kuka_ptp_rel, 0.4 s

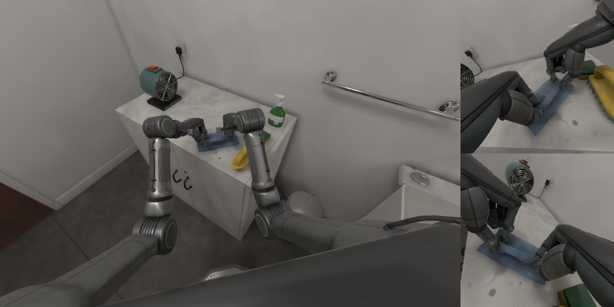R joints 28 -7 109 -4 -90 6, 685 -112 55, 13 11 -98, 99 7 14, 0, tips 19 51 146, 20 63 147, 8 53 74, -12 51 67, -26 50 61. L joints 32 -9 98 20 -86 -2, 677 -15 53, -2 -36 -93, -89 43 -14, 0, tips 18 -48 148, 20 -61 149, 7 -53 75, -12 -51 66, -26 -50 60. Torso joints 787. Camera 132 -15 611, 63 -13 -77, -20 -98 0

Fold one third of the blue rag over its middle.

R: PTP_REL {A1 -0.15, A2 0.82, A3 -2.41, A4 1.95, A5 5.41, A6 -0.56}
L: PTP_REL {A1 -0.71, A2 0.21, A3 -1.30, A4 -0.89, A5 5.80, A6 1.36}
L: GRIP(0.5)
